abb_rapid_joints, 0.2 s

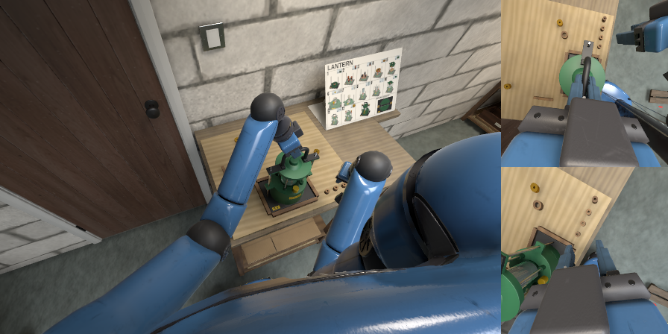R joints 45 -6 138 0 -110 7, 322 -458 177, 26 -26 -93, -79 -62 -5, 42. L joints -49 42 85 19 -104 -33, 436 -303 281, 0 -47 -88, -100 1 0, 12. Torso joints 721. Base. Camera 96 -26 815, 52 -20 -83, -36 -93 0
T_ROB_R: MoveAbsJ [45.0,-6.1,137.9,0.0,-109.8,7.3], vmax, fine, tool0;
T_ROB_R: g_MoveTo 42.3;
T_ROB_L: MoveAbsJ [-49.2,41.8,84.6,18.6,-103.8,-33.3], vmax, fine, tool0;
T_ROB_L: g_MoveTo 12.3;
Set_torso [721.3];
Set_base [0.0,0.0,0.0];

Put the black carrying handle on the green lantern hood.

T_ROB_R: g_MoveTo 45.3;
T_ROB_L: MoveAbsJ [-49.2,41.8,84.6,18.6,-103.8,-33.2], vmax, fine, tool0;
T_ROB_L: g_MoveTo 21.1;
